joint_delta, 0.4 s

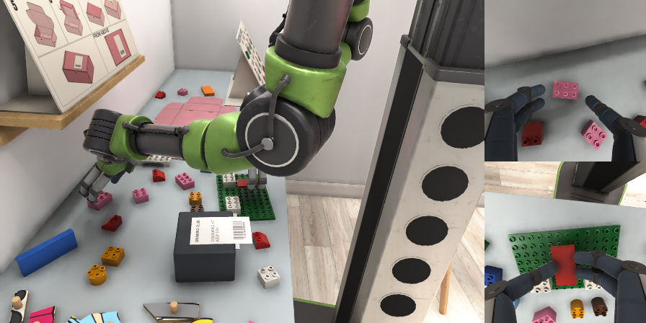R joints -61 -25 104 -30 -107 -49, 204 -108 792, 1 -1 -100, -31 95 -1, 21, tips 0 -19 128, 12 19 131, -12 19 131. L joints -18 1 79 47 -55 64, 534 14 807, 51 -11 -85, -22 -98 0, 60, tips 0 39 146, 12 -38 146, -12 -39 147. Torso joints 729. Base. Camera 103 622 1281, 15 -85 -50, -98 -20 3

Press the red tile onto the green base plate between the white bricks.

R494513446501530528485t500505498i500496498m500496498 L500500500500500500501t500500499i500499500m500500500
